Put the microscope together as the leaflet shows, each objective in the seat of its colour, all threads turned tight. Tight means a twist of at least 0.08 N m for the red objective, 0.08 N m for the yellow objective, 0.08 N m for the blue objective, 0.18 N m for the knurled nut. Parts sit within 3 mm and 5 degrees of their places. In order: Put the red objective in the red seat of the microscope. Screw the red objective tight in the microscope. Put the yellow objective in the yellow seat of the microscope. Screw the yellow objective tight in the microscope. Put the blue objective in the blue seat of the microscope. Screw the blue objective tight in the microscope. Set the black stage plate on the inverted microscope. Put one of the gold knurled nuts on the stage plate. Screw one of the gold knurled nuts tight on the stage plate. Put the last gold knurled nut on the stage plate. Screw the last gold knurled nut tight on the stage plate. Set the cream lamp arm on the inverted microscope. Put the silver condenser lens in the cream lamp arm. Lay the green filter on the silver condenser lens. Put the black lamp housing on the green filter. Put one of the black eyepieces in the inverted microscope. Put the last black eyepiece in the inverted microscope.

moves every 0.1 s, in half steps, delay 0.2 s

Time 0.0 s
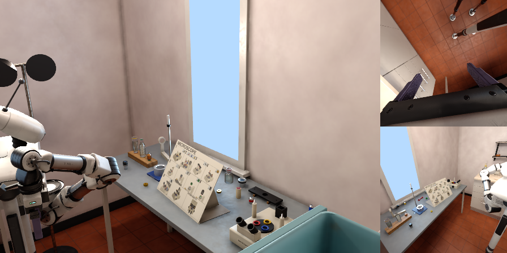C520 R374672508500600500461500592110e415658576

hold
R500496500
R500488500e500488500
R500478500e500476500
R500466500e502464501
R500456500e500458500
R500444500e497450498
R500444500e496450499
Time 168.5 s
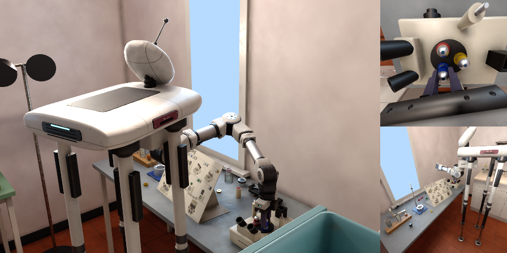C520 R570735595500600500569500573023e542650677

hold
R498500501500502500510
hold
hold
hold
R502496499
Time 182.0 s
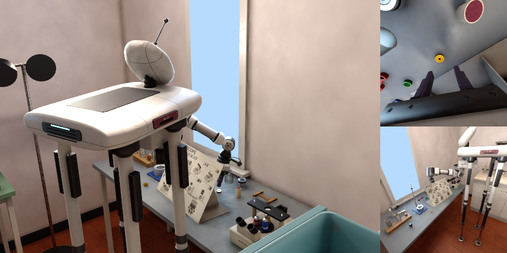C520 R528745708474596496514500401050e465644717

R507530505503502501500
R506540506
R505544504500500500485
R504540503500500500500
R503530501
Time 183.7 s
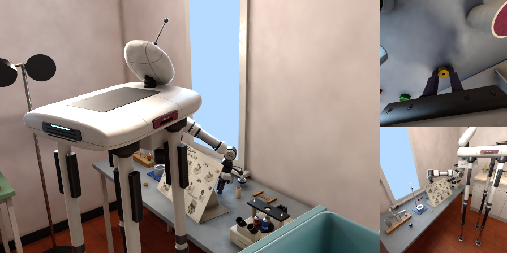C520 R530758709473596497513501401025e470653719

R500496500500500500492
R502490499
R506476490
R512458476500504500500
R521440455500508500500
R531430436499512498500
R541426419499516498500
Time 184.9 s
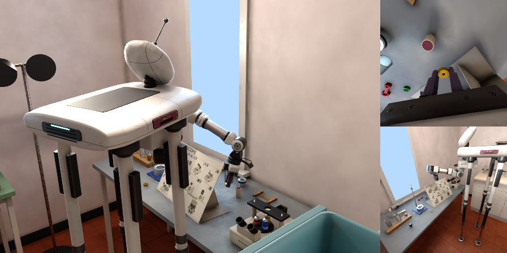C520 R543732682474597502494501400025e483638714

R549438397500522500500
R552442393500522500500e583512476
R553450390498522501500e588526474
R553458390500520500500
R554464389500520500500
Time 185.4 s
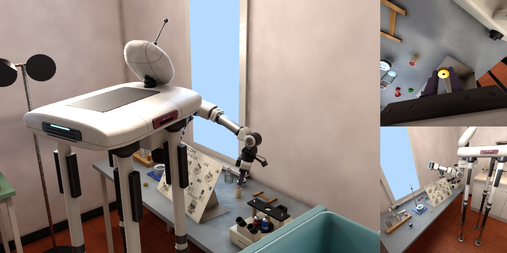C520 R555717655476597506475500403025e503637708

R557470386500520500500
R556478384500522500500
R556486384500522500500
R558490383500522500500
R558494383500520500500
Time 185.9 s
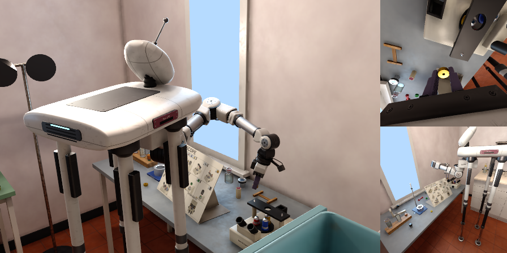C520 R568711630477597511460501408025e528636690

R556500384500520500500
R553508390500520500500
R546516403500516500500
R536524424500512500500e538514423
R524526451500508500500e522506448
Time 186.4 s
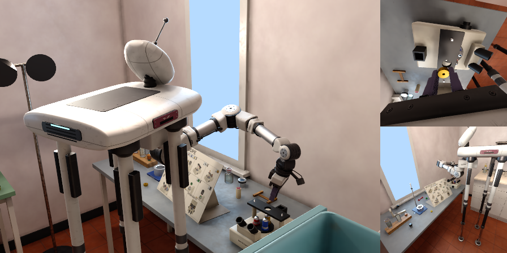C520 R581711601478596515444500417025e547641665

R514520475
R507512492499502498500
hold
R500502500
hold
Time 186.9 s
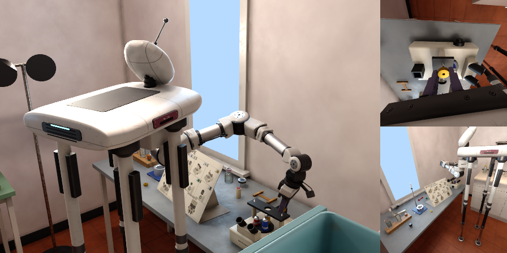C520 R586715592479596516440500420025e550642657

hold
R500502500
R500504500
R499508498
R497510499497500499500
R497512499
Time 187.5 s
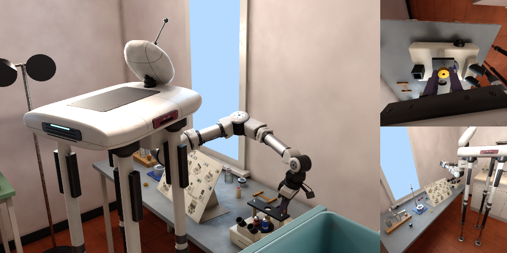C520 R586716592479596516440500420025e550643657

R498514501
R500514500
R500510500
R500506500
R500504500
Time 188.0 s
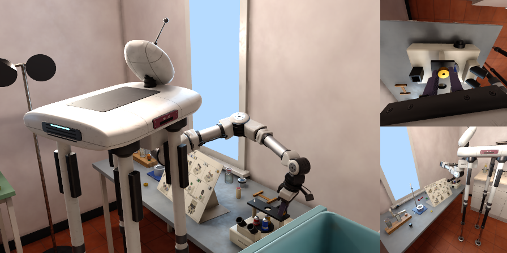C520 R586720592479597515440499420025e550644658

hold
hold
hold
R500502500500500500510
hold
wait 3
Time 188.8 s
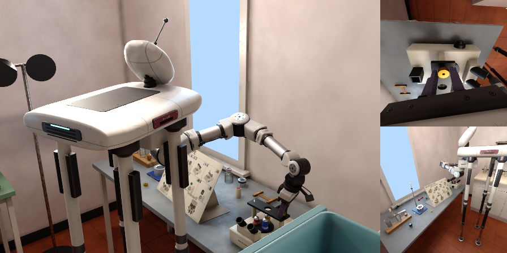C520 R586720592479597515440500420035e551645658

R500500500498500496500
R502500499494500494500
R502500499491500487500
R502502499485500481500
R500504500483500477500
R500502500484500479500
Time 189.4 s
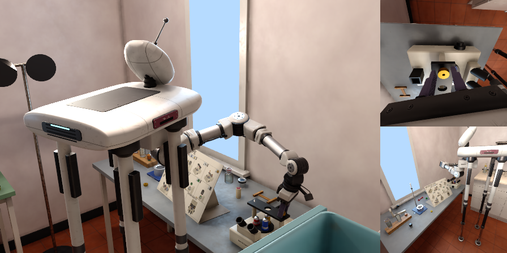C520 R586720591487599509440500420035e549644663

R501502497489500483500
R502500499492492489500
R502500499497450495500
R501500502499406498500
R500500500500378500500
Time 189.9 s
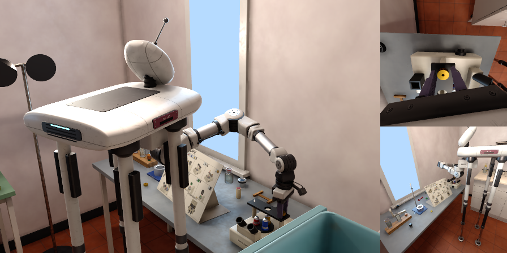C520 R586721591500600500450500413035e545642670

R498500501500372500500
R500500500500372500500
R500500500500372500500
R500500500500372500500
R500500500500372500500
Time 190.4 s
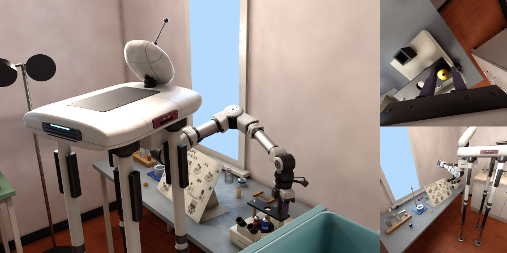C520 R586721591500600500552500415035e544637668

R500500500500372500500e500500500
R500500500500380500485
R500502500500420500500
R502498499500466500500
hold
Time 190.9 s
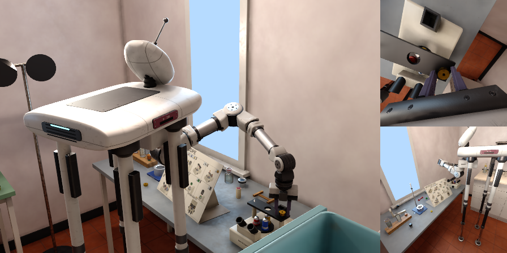C520 R586721591500600500600500497035e544634667

R500500500
hold
R500502500500508500500
R500502500500548500493
R500502500500592500500
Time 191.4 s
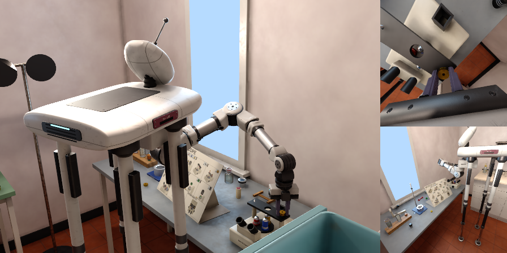C520 R586721591500600500600500500025e544634666

R500502500500618500504
R500502500500626500500
R500502500500626500500
R500502500500626500500
R500502500500624500500
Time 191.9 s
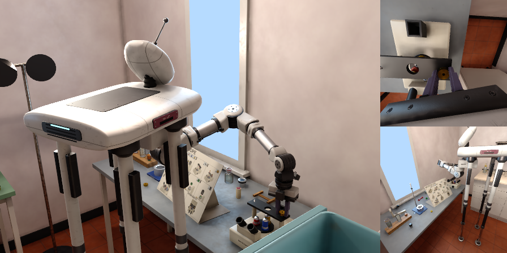C520 R586721591500600500558500419025e545639669

R500502500500624500500
R500502500500626500500
R500502500500626500500
R501502497500626500500
R501502497500624500500
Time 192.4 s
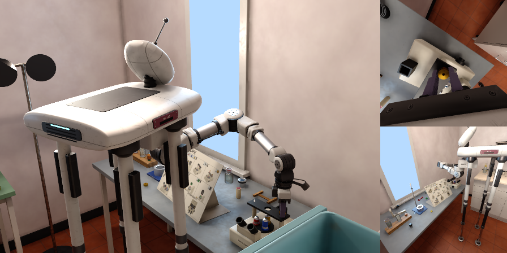C520 R586721591500600500466500406025e545644670

R499502498500624500500
R499502498500626500500
R499502498500626500500
R499502498500626500500
R499502498500626500500
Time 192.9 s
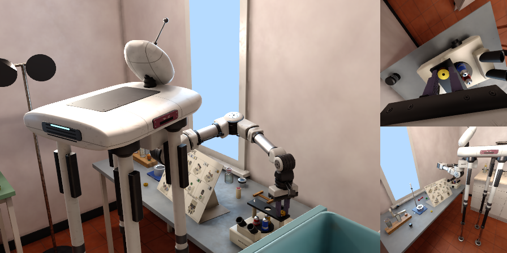C520 R586721592500600500400500496025e545648671

R499502498500626500500
R498502496500624500500
R498502496500624500500
R498502496501626502500
R499502498501626502500
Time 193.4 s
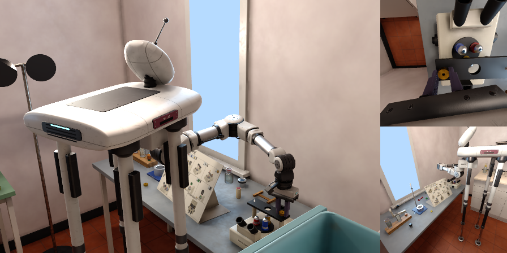C520 R586721592501600500449500586025e546651672

R497502499500626500500
R497502499500624500500
R497502499500624500500
R497502499501618502500
R497502499501578502500
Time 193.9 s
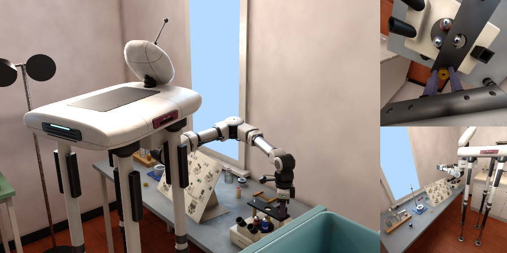C520 R586721591501600500551500586025e546654672

R497502499501534502500
R497502499500506500500
hold
hold
R497502499500498500510
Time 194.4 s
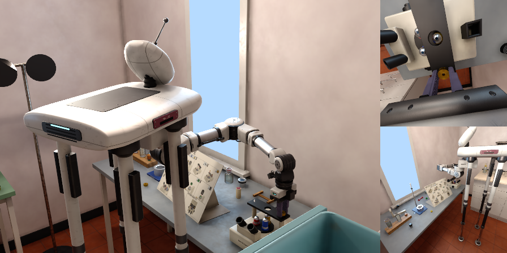C520 R586721591500600500578500563025e546654672

hold
hold
hold
R500500500500474500500
R500500500500428500500
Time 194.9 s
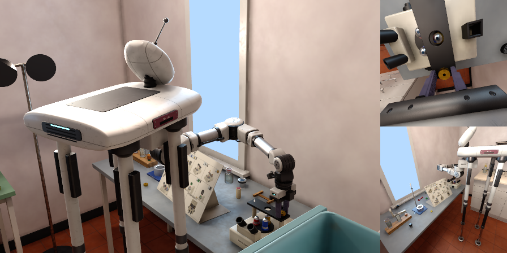C520 R586721591500600500578500563035e546654672

R502500499500390500500
R502500499498374501500
R500500500498374501500
R501500502500374500500
R501500502500374500500
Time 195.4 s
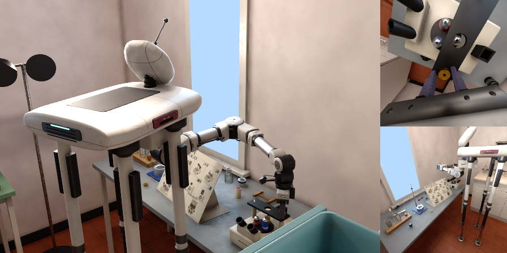C520 R586721591500600500504500600035e546653672

R500500500500372500500
R500500500498372501500
R500500500500374500500e501496497
R500500500500374500500
R499500498500374500500
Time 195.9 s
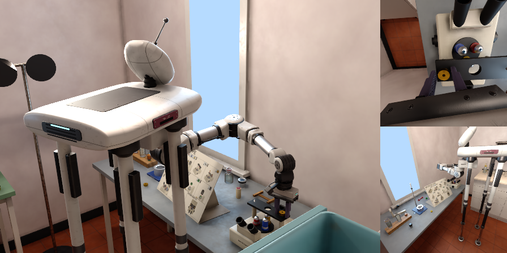C520 R586721591500600500413500549035e546650671

R500498500500372500500
R500500500500374500500
R500500500500374500500
R500500500499374498500
R500500500499372498500
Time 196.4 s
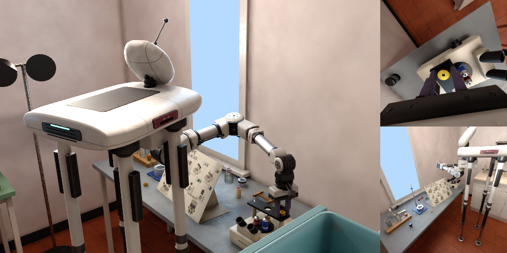C520 R586721591500600500416500446035e546647671

R500500500500372500500
R500500500498374501500
R500500500500374500500
R498500501500374500500
R500498500500374500500
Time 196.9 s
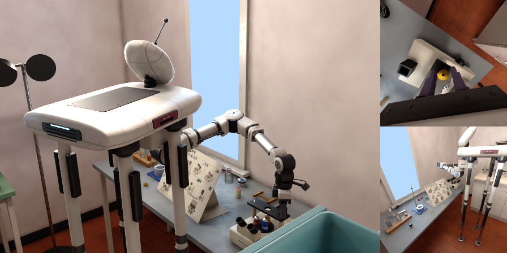C520 R586721591500600500510500400035e545643670

R501500502500374500500
R500500500500372500500
R500500500500372500500
R500500500500374500500
R500500500500400500485
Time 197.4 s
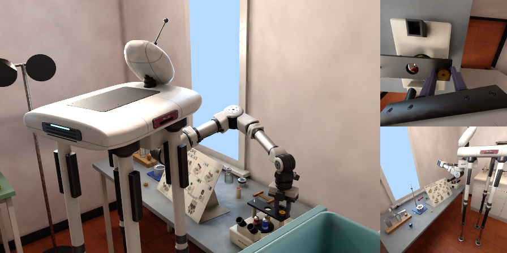C520 R586721591500600500596500474035e545637668

R500500500500446500500
hold
hold
R500500500500500500500
hold
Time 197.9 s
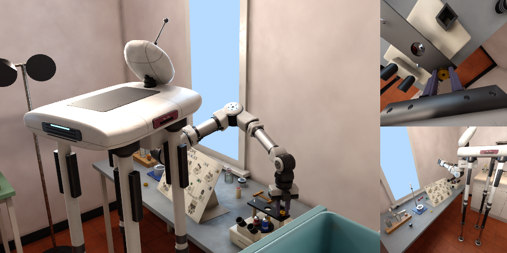C520 R586721591500600500600500508025e544635667

R500500500500526500492
R500500500500572500500
R500500500500610500500
R500500500500624500500
R500500500500628500500
R500500500500628500500
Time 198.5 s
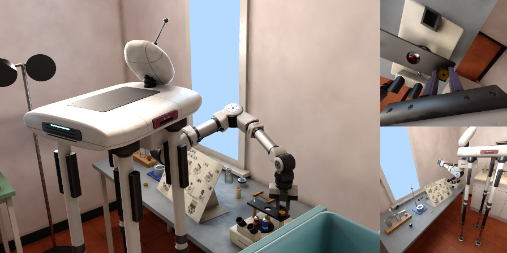C520 R586721591500600500585500447025e545638668

R500500500500626500500
R500500500500626500500
R500500500500626500500
R500500500500628500500
R499500498500628500500
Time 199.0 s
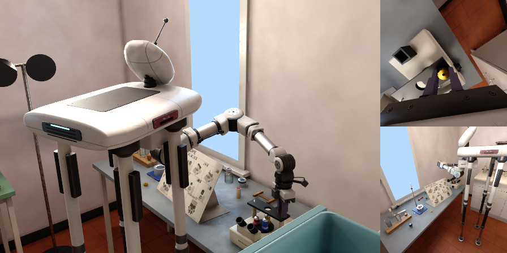C520 R586721591500600500493500400025e545644670

R499500498500626500500
R499500498500626500500
R499500498500628500500
R499500498500628500500
R499500498500626500500
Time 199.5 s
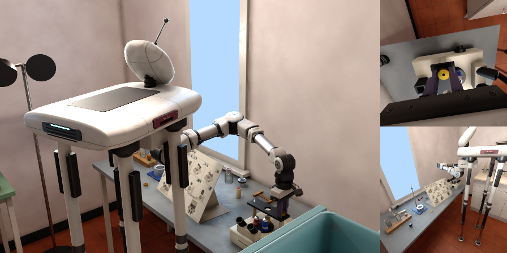C520 R586721592500600500408500461025e545648671

R499500498500626500500
R499500498500628500500
R499500498500628500500
R499500498500626500500
R499500498500626500500
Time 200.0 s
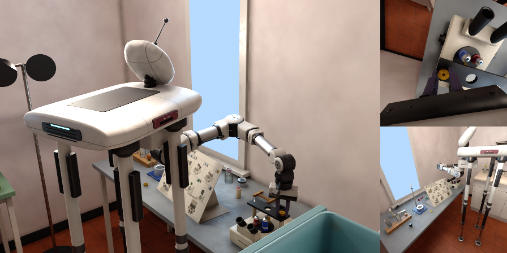C520 R586721592500600500423500564025e546651672

R499502498500628500500
R499502498500628500500
R499500498500626500500
R499500498500626500500
R499502498500628500500
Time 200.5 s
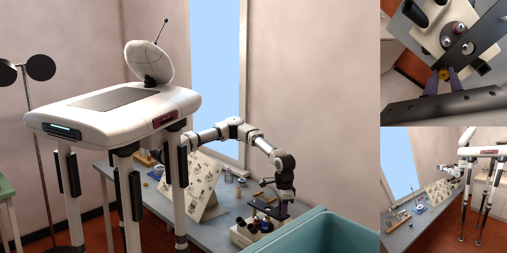C520 R586721591500600500510500599025e546654672

R499500498500602500500
R499500498500554500500
R499500498500516500500
hold
hold
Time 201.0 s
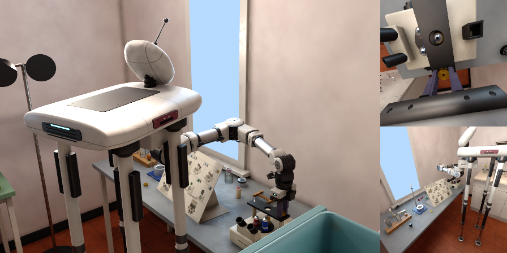C520 R586721591500600500577500563025e546655672

R499500498500500500510
hold
hold
hold
R498502501500472500500
R498502501500426500500
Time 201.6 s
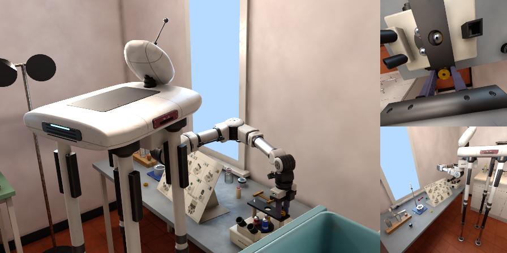C520 R586721591500600500578500563035e546655672

R501500502500390500500
R502498499500376500500
R500500500498374501500
R500500500498374501500
R501500502500372500500
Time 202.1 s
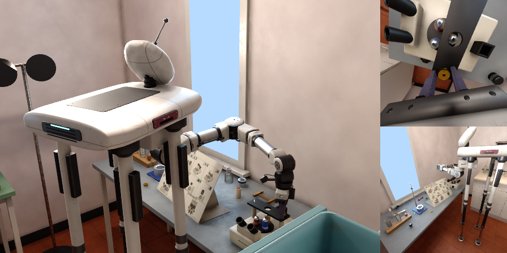C520 R586721591500600500504500600035e546653672

R500500500500372500500
R500500500500374500500
R500500500500374500500
R500500500500374500500
R500500500500374500500e501496497
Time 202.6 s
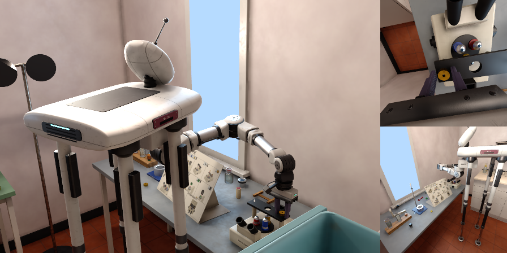C520 R586721591500600500419500559035e546650671

R500500500500374500500
R500500500500372500500
R500500500500372500500
R500500500500374500500
R500500500499374498500
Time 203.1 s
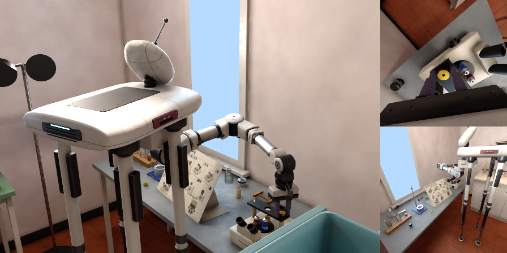C520 R586721591500600500411500455035e546648671

R500500500500374500500
R500500500500374500500
R500498500500374500500
R500498500500374500500
R500500500500372500500
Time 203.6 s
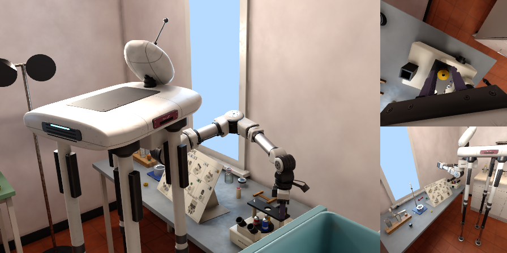C520 R586721591500600500498500400035e545644670

R500500500500372500500
R500500500500374500500
R500500500500374500500
R501500502500374500500
R500500500500400500485
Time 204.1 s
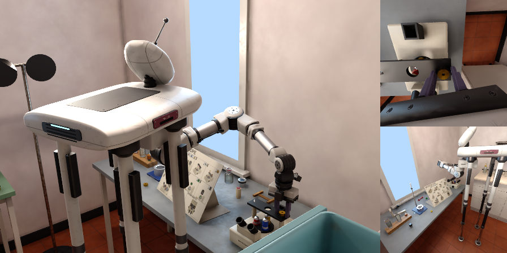C520 R586721591500600500593500462035e545638668

R500500500500446500500
hold
R500500500500498500500
hold
hold
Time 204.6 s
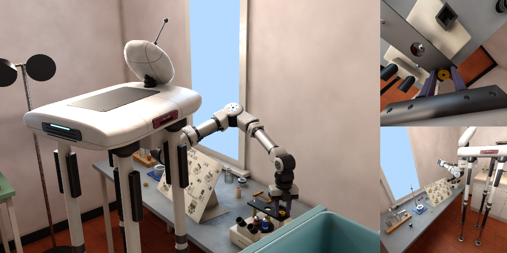C520 R586721591500600500600500507025e544636667

R500500500500526500500
R500500500500572500492
R500500500500610500500
R500500500500624500500
R500500500500626500500
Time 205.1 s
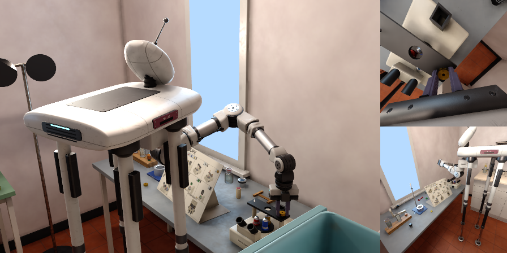C520 R586721591500600500594500467025e545638668

R500500500500628500500
R500500500500628500500
R500500500500626500500
R500500500500626500500
R500500500500626500500
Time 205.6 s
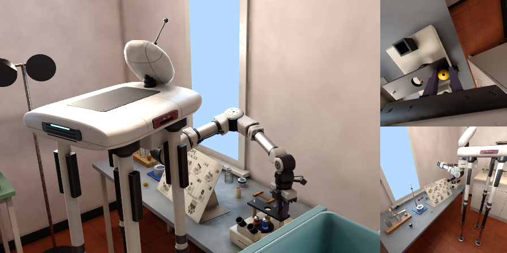C520 R586721591500600500514500401025e545643670

R499500498500628500500
R499500498500628500500
R499500498500626500500
R499500498500626500500
R499500498500626500500
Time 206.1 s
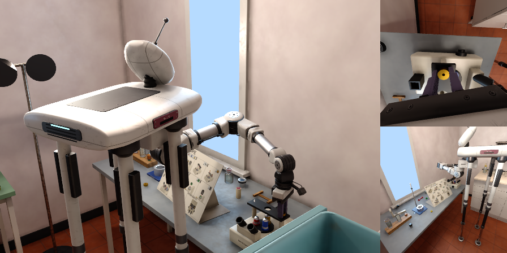C520 R586721592500600500419500442025e545648671

R499500498500628500500
R499500498500628500500
R499500498500628500500
R499500498500626500500
R499500498500626500500
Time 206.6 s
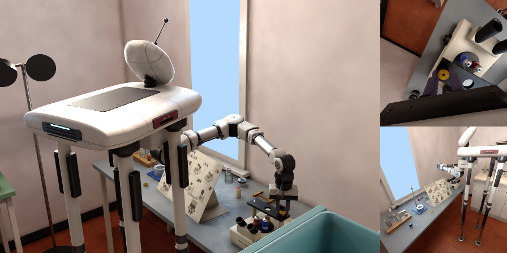C520 R586721592500600500411500546025e546651672

R499500498500626500500
R499500498500628500500
R499500498500628500500
R499500498500626500500
R499500498500626500500
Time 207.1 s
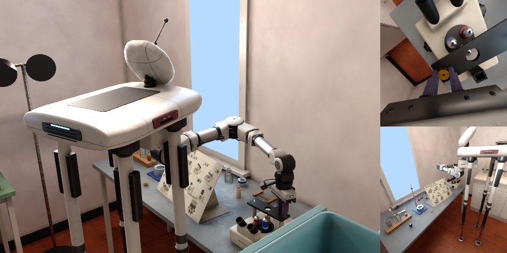C520 R586721592500600500489500599025e546653672

R497500499500626500500
R497500499500602500500
R497500499500554500500
hold
R499500498500502500500
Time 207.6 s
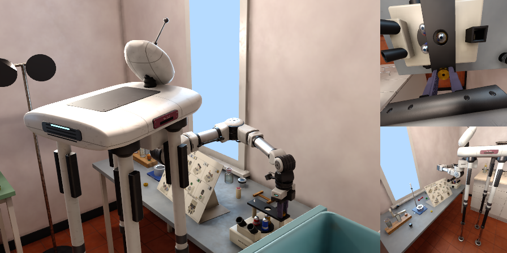C520 R586721591500600500576500565025e546655672

hold
hold
R497500499500498500510
hold
hold
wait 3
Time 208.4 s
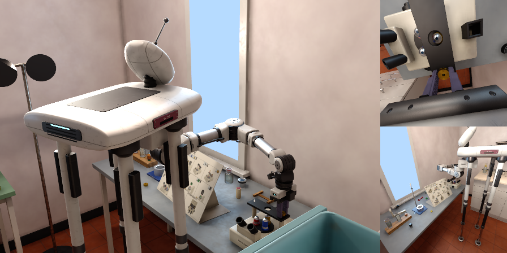C520 R586721591500600500578500563035e546655672

R501500502500492500500
R501500502500452500500
R500500500500406500500
R500500500500380500500
R502500499500374500500
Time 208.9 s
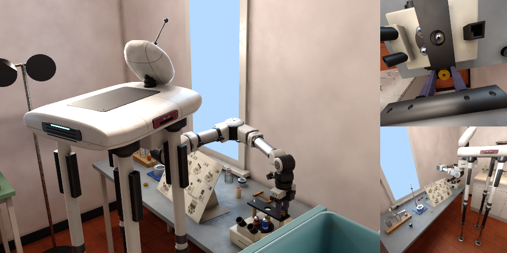C520 R586721591500600500563500578035e546654672

R502500499500374500500
R500500500500372500500
R498500501500372500500
R500500500500374500500
R500500500498374501500e500500500
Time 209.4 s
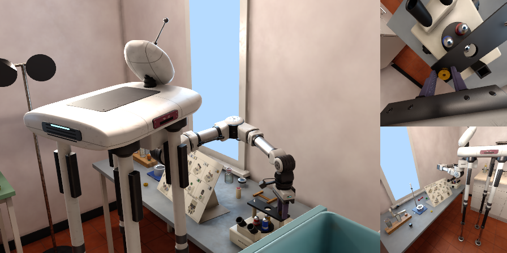C520 R586721591500600500461500592035e546652672

R500500500498374501500
R500500500500372500500
R500500500500374500500
R500500500500374500500
R500500500500374500500
